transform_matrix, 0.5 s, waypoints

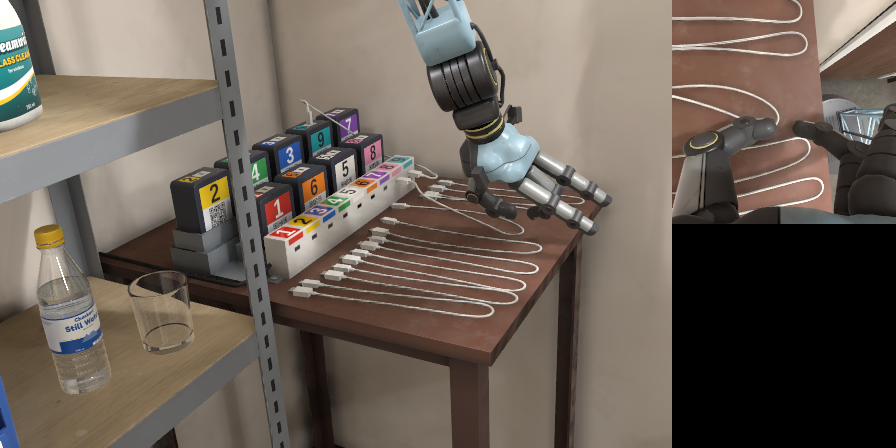R 415 -265 36, -23 -38 -89, -96 26 14, 19, tips 0 -22 158, 30 125 157, 0 21 160, -30 125 157. Base. Camera 191 823 484, 43 -82 -37, -90 -43 -9
matrix: -0.182 -0.956 -0.232 0.415 -0.886 0.262 -0.384 -0.265 0.427 0.136 -0.894 0.036; gripper: 0.019; thumb: 0.000 -0.022 0.158; index: 0.030 0.125 0.157; middle: 0.000 0.021 0.160; ring: -0.030 0.125 0.157
base: 0.000 0.000 0.000

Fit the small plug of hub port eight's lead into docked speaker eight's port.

matrix: 0.323 -0.946 0.014 0.476 -0.845 -0.295 -0.446 -0.282 0.426 0.132 -0.895 0.052; gripper: 0.020; thumb: 0.000 -0.023 0.157
base: 0.000 0.000 0.001
